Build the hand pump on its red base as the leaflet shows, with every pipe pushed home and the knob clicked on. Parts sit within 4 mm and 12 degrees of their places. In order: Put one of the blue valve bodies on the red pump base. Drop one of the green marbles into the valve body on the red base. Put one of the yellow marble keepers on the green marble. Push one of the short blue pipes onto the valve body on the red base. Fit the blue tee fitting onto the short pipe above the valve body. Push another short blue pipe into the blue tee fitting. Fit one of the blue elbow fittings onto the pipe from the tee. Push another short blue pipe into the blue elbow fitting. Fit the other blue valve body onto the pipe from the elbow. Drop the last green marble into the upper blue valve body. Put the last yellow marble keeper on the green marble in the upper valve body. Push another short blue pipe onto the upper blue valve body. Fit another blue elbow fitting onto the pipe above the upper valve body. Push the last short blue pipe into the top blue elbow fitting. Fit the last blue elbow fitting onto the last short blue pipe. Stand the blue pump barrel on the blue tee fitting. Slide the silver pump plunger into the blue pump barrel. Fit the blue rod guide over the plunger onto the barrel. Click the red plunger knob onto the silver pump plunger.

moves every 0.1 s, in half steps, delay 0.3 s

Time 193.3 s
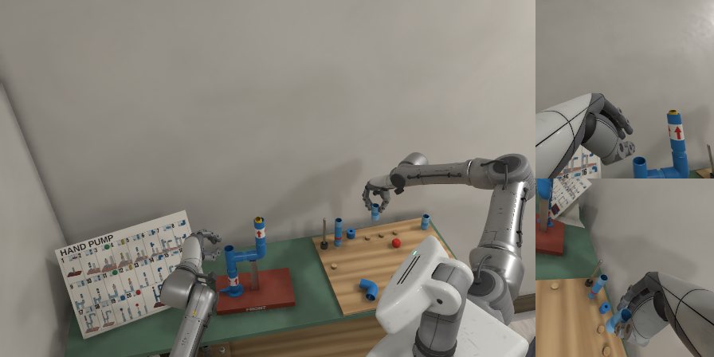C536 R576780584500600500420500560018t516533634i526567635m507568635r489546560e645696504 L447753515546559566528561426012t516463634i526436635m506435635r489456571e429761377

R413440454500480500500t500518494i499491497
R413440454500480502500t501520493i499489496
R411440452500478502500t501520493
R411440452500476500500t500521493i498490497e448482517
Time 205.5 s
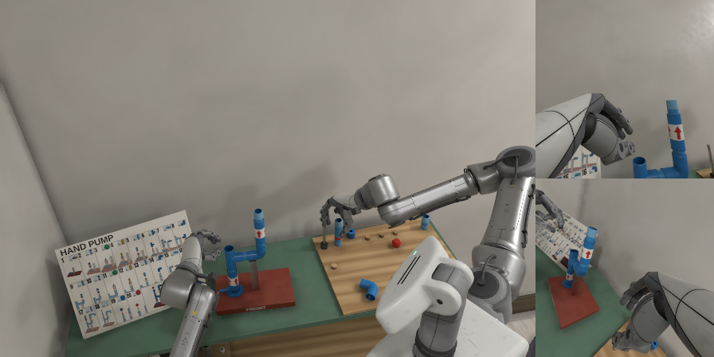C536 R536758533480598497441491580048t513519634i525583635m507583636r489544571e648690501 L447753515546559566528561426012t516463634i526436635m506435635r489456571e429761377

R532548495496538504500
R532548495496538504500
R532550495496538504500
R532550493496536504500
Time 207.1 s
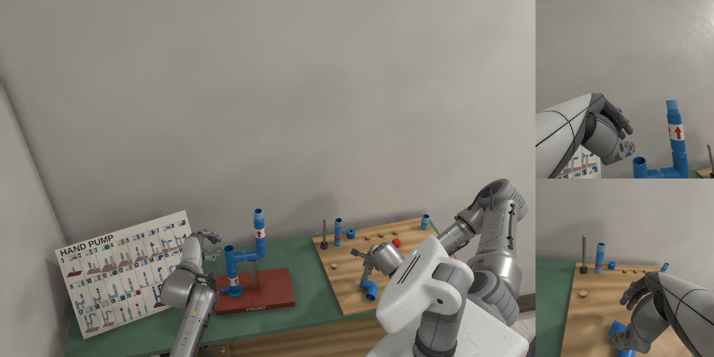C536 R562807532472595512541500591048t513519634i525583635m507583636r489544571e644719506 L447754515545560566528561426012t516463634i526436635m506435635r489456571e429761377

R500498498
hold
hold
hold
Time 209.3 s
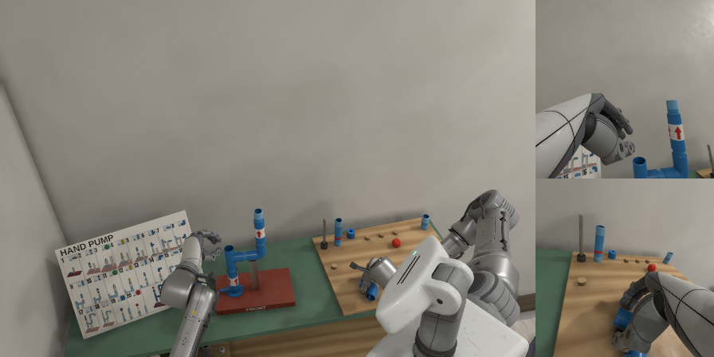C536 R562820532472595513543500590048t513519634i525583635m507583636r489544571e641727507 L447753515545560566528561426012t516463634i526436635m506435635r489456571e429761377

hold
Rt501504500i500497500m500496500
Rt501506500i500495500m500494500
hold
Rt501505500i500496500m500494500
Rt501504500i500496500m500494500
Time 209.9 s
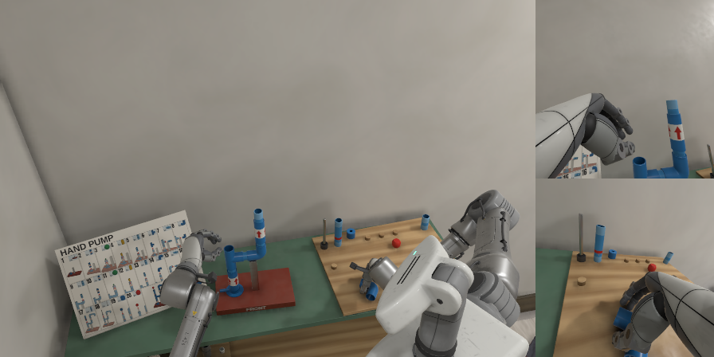C536 R562820532472595513543500590045t514520634i525582635m507581636r489544571e641728507 L447753515545559566528561426012t516463634i526436635m506435635r489456571e429761377

Rt501504500i500496500m500494500
Rt501504500i500496500m500494500
Rt500500499i500496500m500499499
Ri500496500
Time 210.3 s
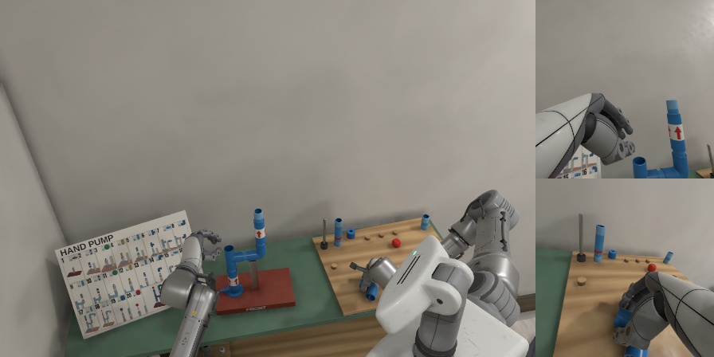C536 R562820532472595513543500590031t515526634i525575635m507573636r489544571e641728507 L447753515545559566528561426012t516463634i526436635m506435635r489456571e429761377

Ri500495500
Rt501507499i500499499m500496499
Rt502518497i499495499m500491498r500500497
Rt503527493i499491497m500488496
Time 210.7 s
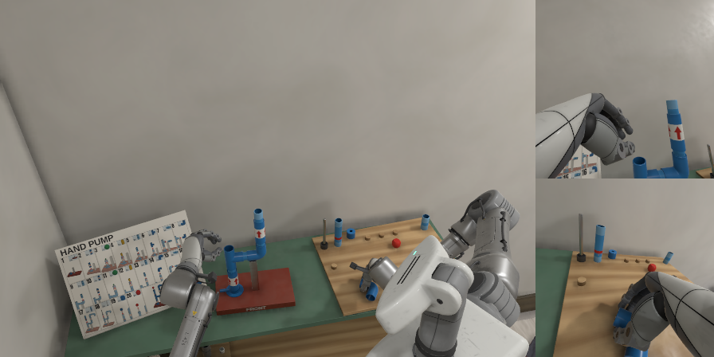C536 R562820532472595513543500590031t514525634i525572636m507572635r489544571e641728507 L447753515545559566528561426012t516463634i526436635m506435635r489456571e429761377

Rt502526492i499489497m500487495r500500497
R500490498t502525492i499487496m499485494r500500497
R500478498t502525492r500500497e498482504
R498462496502496496500t502525492r500500497
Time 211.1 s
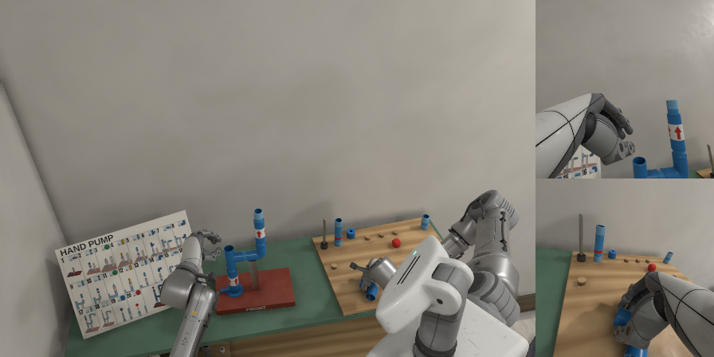C536 R562820532472595513543500590027t515529634i526572635m507572635r489544568e641728507 L447753515545559566528561426012t516463634i526436635m506435635r489456571e429761377

R492446496506492492500t502525492r500501497
R482430498508486486500t502526492r500501497
R468418499513482480500t502526492r500501497
R458412497515478478500t502526492r500501497e466464517
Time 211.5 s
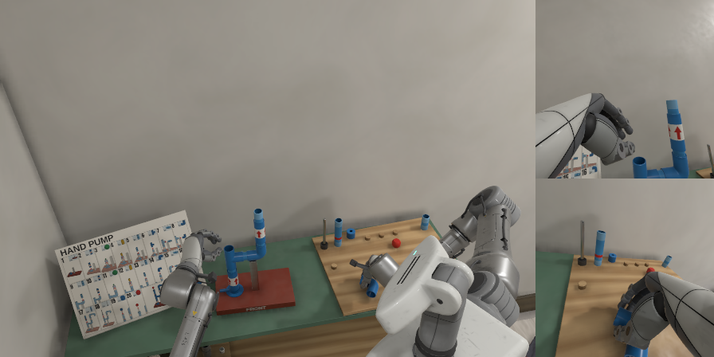C536 R562813532474595514540497591026t515528634i526571635m506571635r489544565e641723507 L447753515545559566528561426012t516463634i526436635m506435635r489456571e429761377

R454416495517476476500t502526492e457466519
R454422495517474476500t502526492r500501498e455470519
R456428497517474476500t502526492r500501499e455474519
R456430497517474476500t502526492e454474515 Le498492502
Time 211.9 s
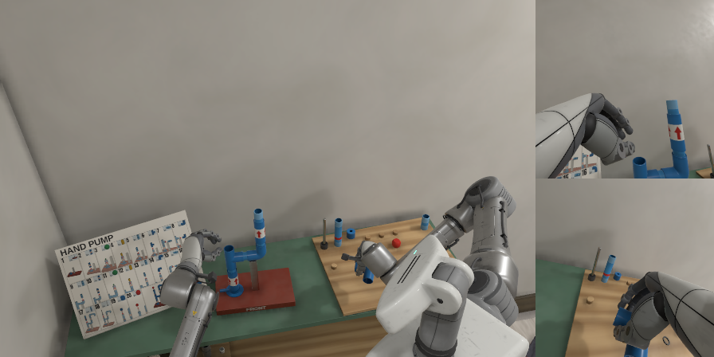C536 R554796532485597521524483595026t515528634i526571635m506571635r489546561e635716510 L447753515545559566528561426012t516463634i526436635m506435635r489456571e429761377

R456434497519476477500t502526492e454474515
R458440495517476476500t502526492e454476511
R456440495517476476500t502526492e456470511
R458442495517474476500t502526492
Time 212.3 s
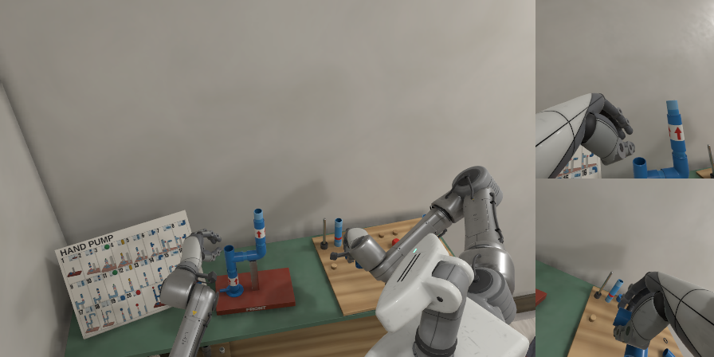C536 R547783532496595530505470595026t515528634i526571635m506571635r489546560e629711512 L447754515545560566527561426012t516463634i526436635m506435635r489456571e429760377

R460444495517474476500t502526492
R460444497517476476500t502526492
R460446495517476476500t502526492
R460448495519474477500t502526492
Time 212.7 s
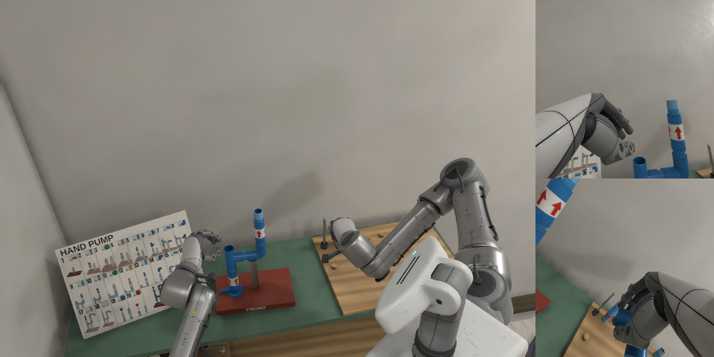C536 R538771532506591542482460590026t515528634i526571635m506571635r489547560e620705514 L447753515545559566528561426012t516463634i526436635m506435635r489456571e429761377

R460450495519474477500t502526492e468466501
R460450495517474476500t502526492e466462497
R460448495517476476500t502526492e470462497
R460450495517476478500t502526492e472466495
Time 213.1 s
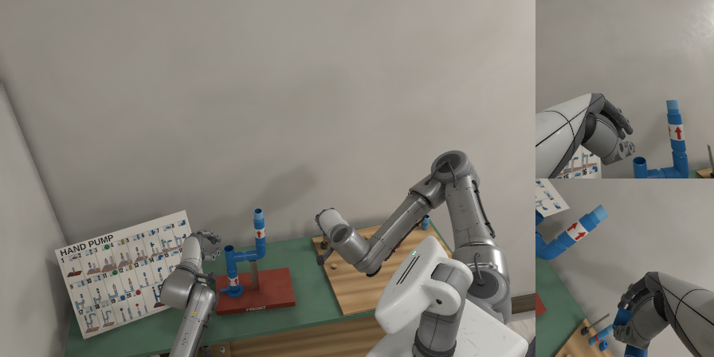C536 R529758532513582556456454577026t515528634i526571635m506571635r489547560e611697515 L447753515545559566528561426012t516463634i526436635m506435635r489456571e429761377

R460450497517474478500t502526492
R460450497517474476500t502526492
R458450497517476476500t502526492
R456450495517476476500t502526492
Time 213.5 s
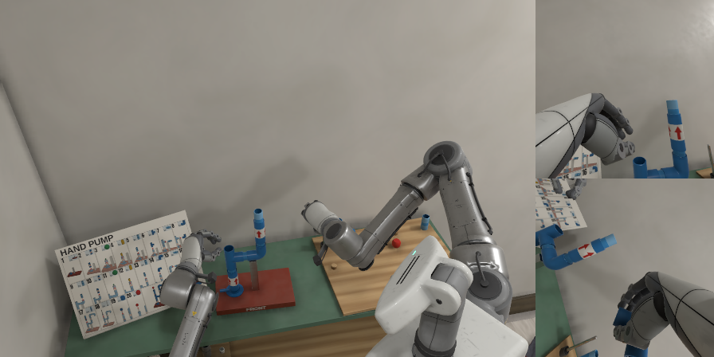C536 R520747532514571568435455561026t515528634i526571635m506571635r489547560e606689514 L446754515545559566528561426012t516463634i526436635m506435635r489456571e429761377

R456450495517474476500t502526492
R456450497517474476500t502525492e484462490
R454450497517474478500t502525492e482460488
R450450497517474478500t502526492
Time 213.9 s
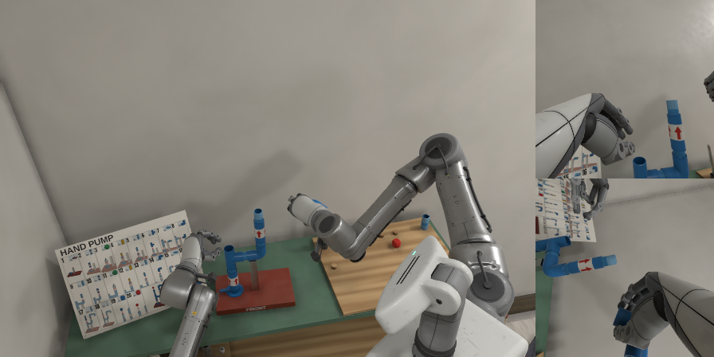C536 R510737532513560579418462542026t515528634i526571635m506571635r489547560e602682512 L446753515545559566528561426012t516463634i526436635m506435635r489456571e429761377

R448452497515474476500t502526492
R444450496515474476500t502526492
R438452496517474478500t502525492
R430468496517474478500t502525492e458476487
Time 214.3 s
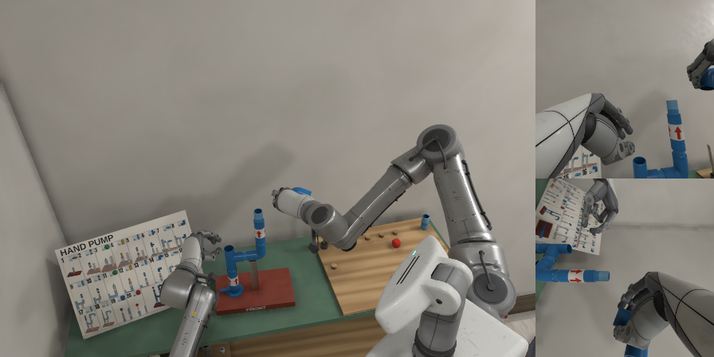C536 R500726532507548588406473522026t515528634i526571635m506571635r489547560e598674509 L446753515545559566528561426012t516463634i526436635m506435635r489456571e429761377

R422494498517474478500t502525492
R434524498515476478500t502526492
R460554499512480482500t502526492
R484562500508484488500t502525492e478534511
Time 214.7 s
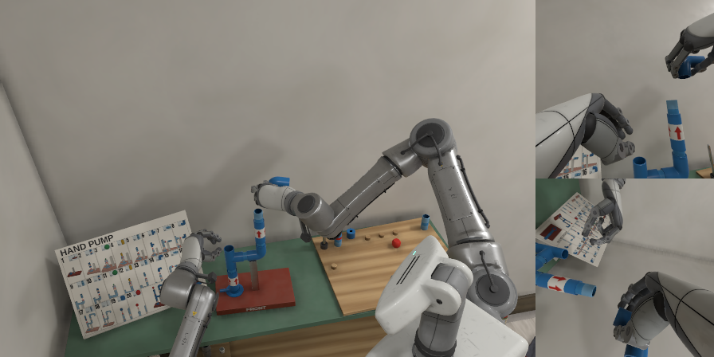C536 R484719532498536593401488502026t515528634i526571635m506571635r489547560e590669506 L447753515545559566528561426012t516463634i526436635m506435635r489456571e429761377

R500550500504490494500t502525492
R504526498502496498500t502525492
R504512498t502525492
R500504498t502525492
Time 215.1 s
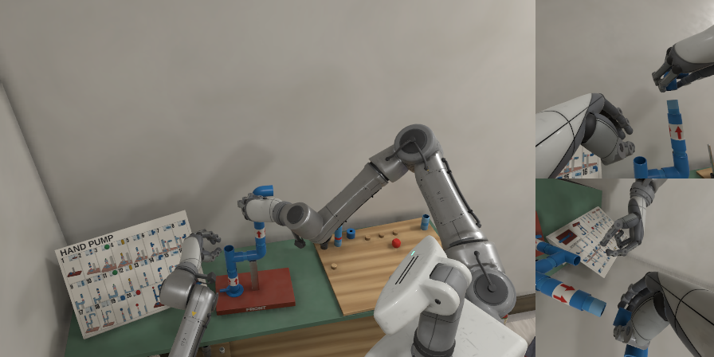C536 R478730532490530595400499490026t515528634i526571635m506571635r489547560e584674508 L446754515546559566528561426012t516463634i526436635m506435635r489456571e429761377

Rt502525492
Rt502525492m500485494
Rt502525492
Rt502525492
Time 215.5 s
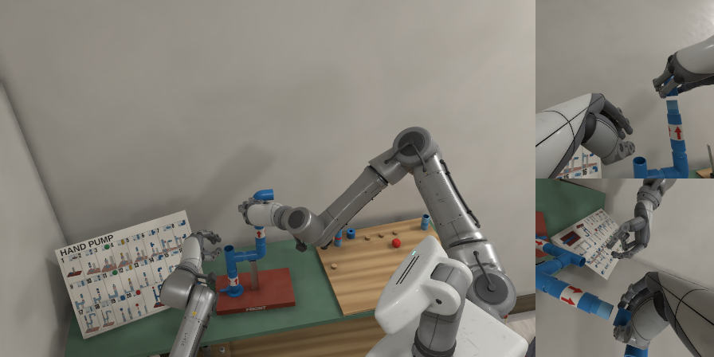C536 R478732532490530595401499490026t515528634i526571635m506571635r489547560e584675508 L446753514546559566528561426012t516463634i526436635m506435635r489456571e429761377

Rt502526492i498489497
Rt502526492
Rt502526492
Rt502525492
R504498498t502525492
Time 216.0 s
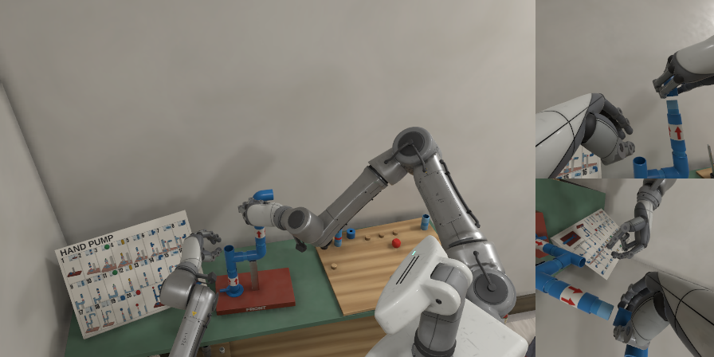C536 R478732532490530595401499490026t515528634i526571635m507571635r489547560e584675508 L446753515546559566528561426012t516463634i526436635m506435635r489456571e429761377

Rt502525492
Rt502526492
Rt502526492
Rt502525492
Rt502525492
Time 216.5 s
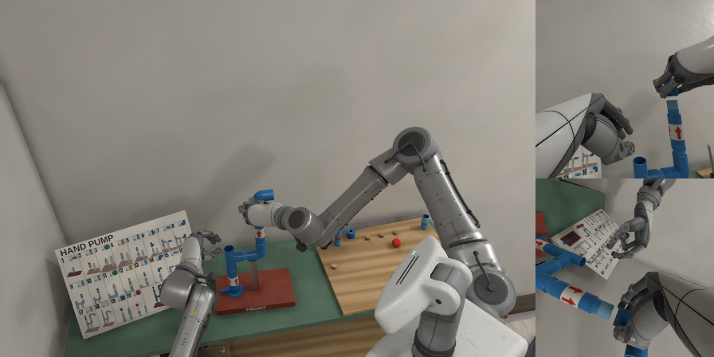C536 R478732532490530595401499490026t515528634i526571635m507571635r489547560e584675508 L446753515546559566528561426012t516463634i526436635m506435635r489456571e429761377

R500502500t502525492
R500508500t502525492
R500514498t502525492
R502516498t503525492
R502516498t503525492
R502516498t503525492m499485493
R500516498498500498500t503525492
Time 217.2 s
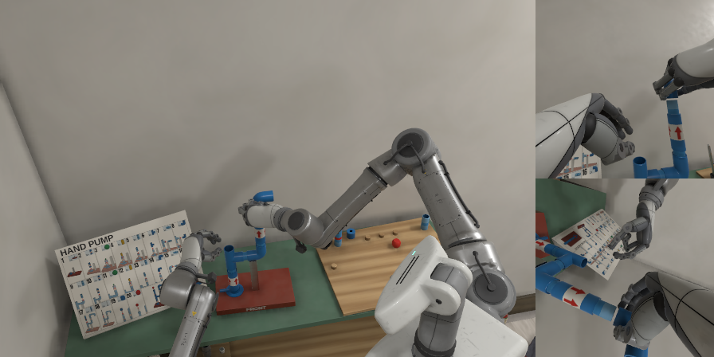C536 R478734532490530595400499490026t515528634i526571635m507571635r489547560e583677509 L446753515545559566528561426012t516463634i526436635m506435635r489456571e429761377

R500516498t503525492
R500514498t503526492
R500514498498498500500t503526492m499486494
R500514500t503526492
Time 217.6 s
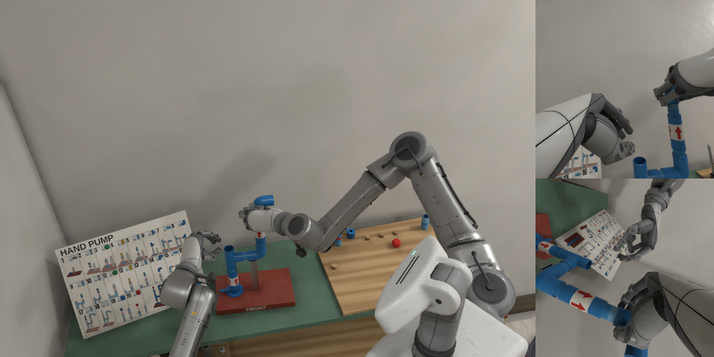C536 R478738532490531595400499490026t515528634i526571635m507570635r489547560e582680509 L446753515545559566528561426012t516463634i526436635m506435635r489456571e429761377

R500512500t503526492e490506500
R500508500t503526492
Rt503526492
R502506498t503526492
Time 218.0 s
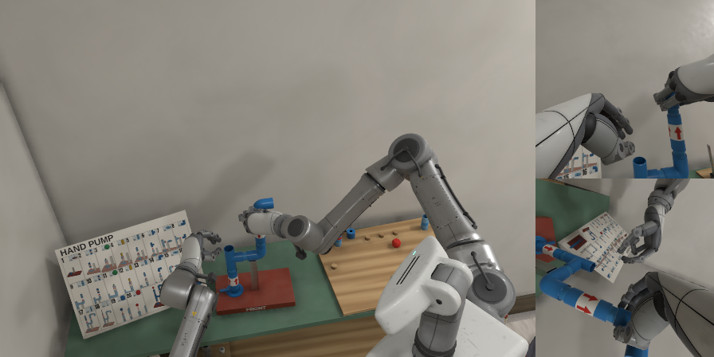C536 R478741532490532594401499489026t515528634i525571635m507570635r489547560e582681510 L447753514546559566528561426012t516463634i526436635m506435635r489456571e429761377

Rt503526492
Rt503526492
Rt503526492
Rt503526492
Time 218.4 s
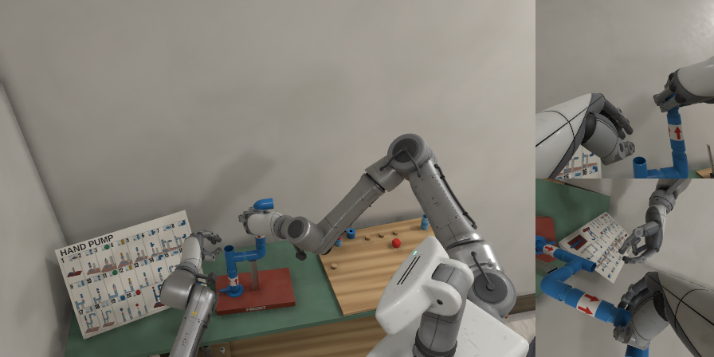C536 R478741532490531594401499489026t515528634i525571635m507570635r489547560e581681510 L447753514546559566528561426012t516463634i526436635m506435635r489456571e429761377

R500502500498502498500t503526492
R500500500496504498500t502520495i499493498m499489496
R500500500498504500500t501507499i500497500m500496499
R500500498t500499500i500501500m500501500
hold
Rm500501500
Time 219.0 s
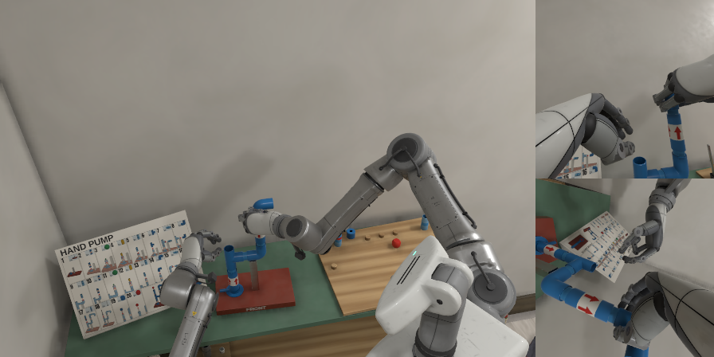C536 R477741533492533594400500491027t515527634i525571635m507570635r489547560e581680509 L446753515546559566528561426012t516463634i526436635m506435635r489456571e429761377

Rt500500499i500501500m500501500
Rt500498500i500503500m500503500
Rt499495499i500507500m500508500r500499503
Rt499493500i500510500m500510500r500499506
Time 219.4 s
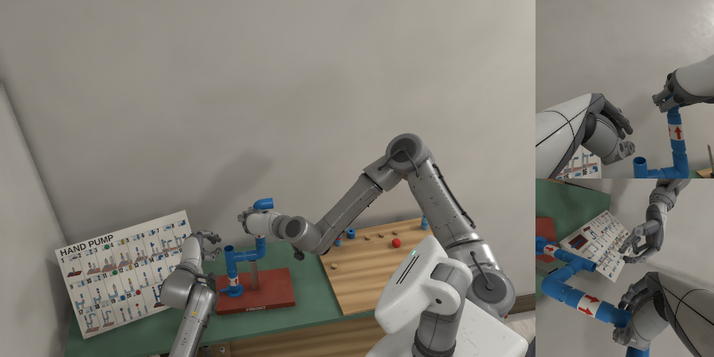C536 R477741533492533594400500492031t514525634i525572635m507571635r489547560e580680509 L446753515546559566528561426012t516463634i526436635m506435635r489456571e429761377

Rt499495500
Rt500498500r500499506
Rr500499505
R502496496r500498504 L502496498500502500500
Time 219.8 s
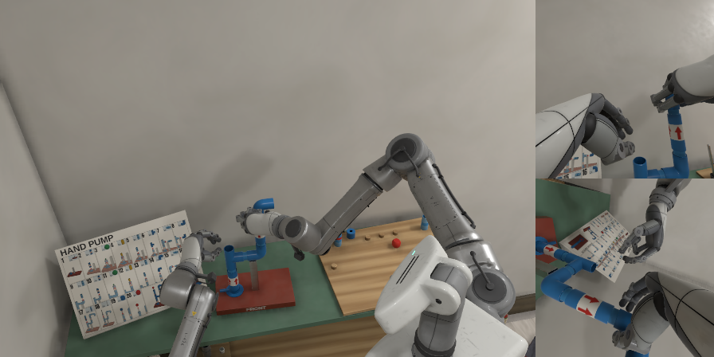C536 R477741532492533594400500492044t513519634i525580635m507580635r489545564e580680509 L446753515546559566528561426012t516463634i526436635m506435635r489456571e429761377

R504492482r500499503 L504480496496504498500
R505486466t500502500i500499500m500499500 L506462498490504496500
R511482454t501505500i500496500m500496500 L518446508480508493500
R523486453 L527440523472510493500
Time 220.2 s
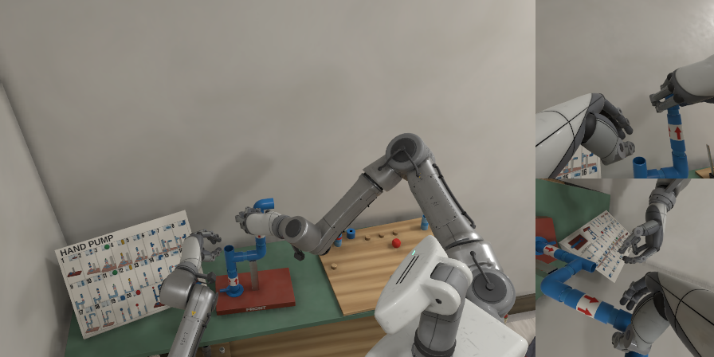C536 R478741531492533594400500491047t513519634i525583635m507582635r489544570e580680509 L447752514547560565527560425012t516463634i526436635m506435635r489456571e427759377

R555496471t500506500i500498500e530490503 L533438533468512491500
R586506494t500499500e566496510 L537442535466514491500
R606516517t500503500i500499500m500498500e588508512 L539446535466514491500
R609522531t501512498i500493500m499494499r500500498e602518513 L541448537466512491500
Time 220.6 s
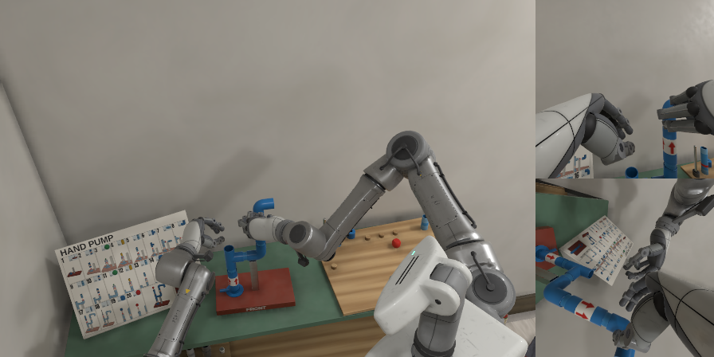C536 R483738523492533594400500491039t514523634i525579635m507579635r489544571e583677509 L451742518555567550525545414012t516463634i526436635m506435635r489456571e423740385

R605526541t500501500i500501500m499500500r501500500e606522509 L541450537466512489500
R603530545t499497500i500501500r500500501e606524503 L545452537466514489500
R601530547498502500500i500503500m500504501r500500501e606528495 L549458539470512491500
R599528549496506502500e610542491 L553466537474510493500
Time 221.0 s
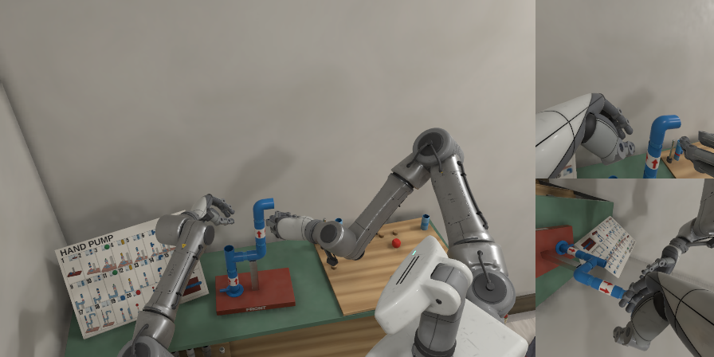C536 R504743529491533594400499491028t515531633i525575635m506575634r489544570e604680511 L459731525565571528519520404012t516463634i526436635m506435635r489456571e427723401

R597528549492514508500 L547488523482506496500
R595526549488522514500 L536506509
R591526549486526518500 L516512498498500500500
R587526548483530520500e559514482
